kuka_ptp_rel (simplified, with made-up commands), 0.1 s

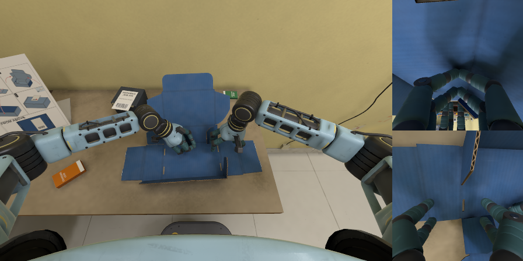R joints 54 41 -73 105 67 -82 -34, 430 -111 43, 0 14 -99, -7 99 14, 77, tips 19 -47 131, 19 47 131, -19 48 131, -19 -47 131. L joints 57 40 -83 98 83 -51 -130, 437 26 25, 1 -56 -83, 100 0 1, 0, tips 18 7 128, 19 -4 127, -19 -6 129, -19 5 129. Torso joints 673. Base. Head 0 56. Camera 121 0 601, 56 0 -83, 0 -100 0

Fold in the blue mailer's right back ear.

R: PTP_REL {A1 0.66, A2 1.32, A3 0.74, A4 1.32, A5 1.01, A6 -1.32, A7 -0.07}
R: GRIP(77.8)
R: SET_middle({middle_x 0.0, middle_y -1.0, middle_z 0.3})
